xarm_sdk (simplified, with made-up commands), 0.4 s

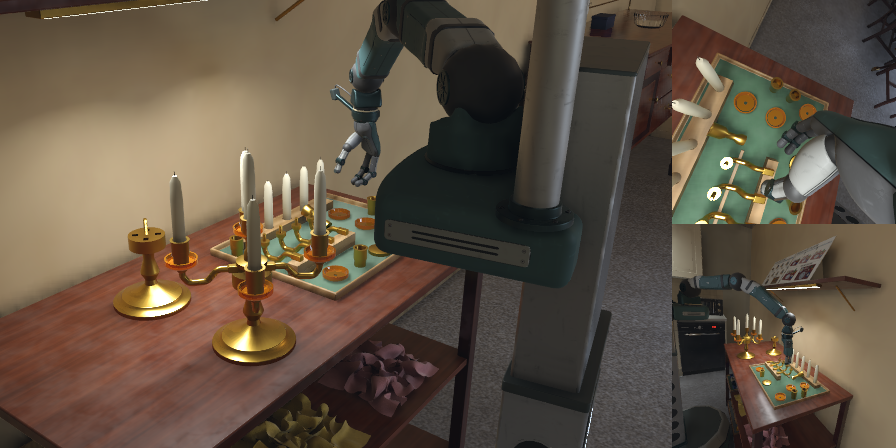R 476 -499 929, 33 51 -80, -44 -67 -60, 50, tips 15 14 124, 24 79 125, 6 79 125. Base. Camera -178 981 1503, 38 -83 -40, -90 -43 2
arm.set_servo_cartesian([476.0, -499.2, 929.0, -143.0, 0.1, -33.0])
arm.set_gripper_position(443)
arm.move_thumb(15.1, 14.3, 124.4)
arm.move_index(23.8, 79.3, 125.5)
arm.move_middle(6.2, 79.3, 125.0)
base.move(0.0, 0.0, 0.0)

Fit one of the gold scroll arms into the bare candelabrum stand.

arm.set_servo_cartesian([476.1, -499.4, 900.1, -143.0, 0.1, -33.0])
arm.set_gripper_position(444)
arm.move_thumb(15.2, 14.0, 124.8)
arm.move_index(24.0, 80.0, 125.5)
arm.move_middle(6.9, 79.0, 125.4)
